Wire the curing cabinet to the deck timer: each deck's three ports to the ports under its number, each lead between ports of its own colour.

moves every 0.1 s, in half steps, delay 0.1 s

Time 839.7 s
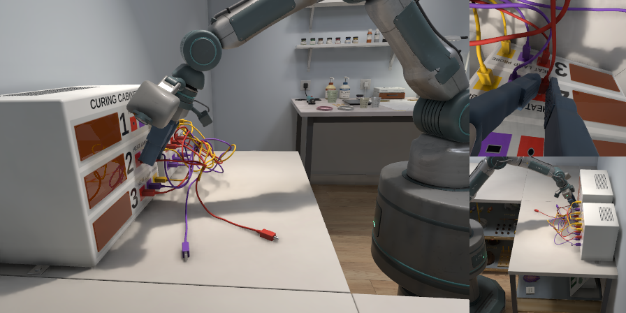C518 R451551402450587497494493400013e569458421

R485498501
R482498501
R479498502
R479498502
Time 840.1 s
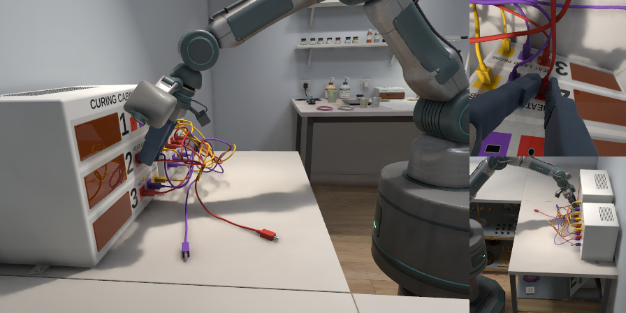C518 R449551402451587497494493400013e567459421

R473498503
hold
hold
hold
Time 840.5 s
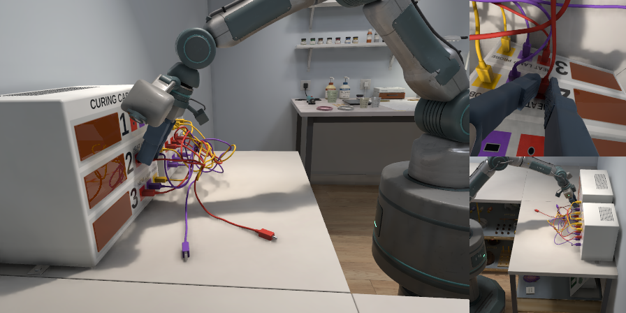C518 R449550402452588497493493400013e567460421

R471500503
R469500502
hold
hold
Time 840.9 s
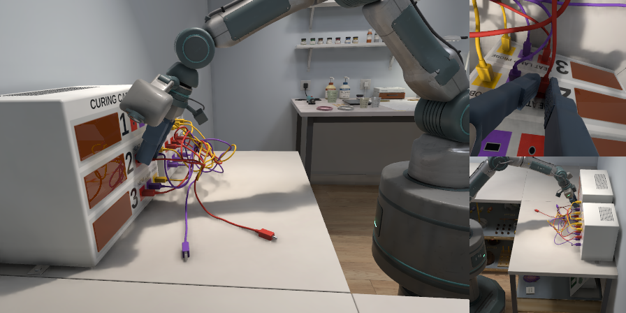C518 R449550402452588497493493400013e566461421

hold
R473500501
R484500501
R494498499
R500498498
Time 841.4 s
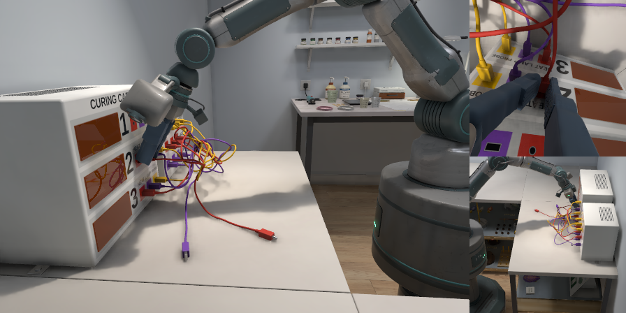C518 R449550402451587497494493400013e567460421

R504498499499500504510
R505498497500500502508
hold
R505494497
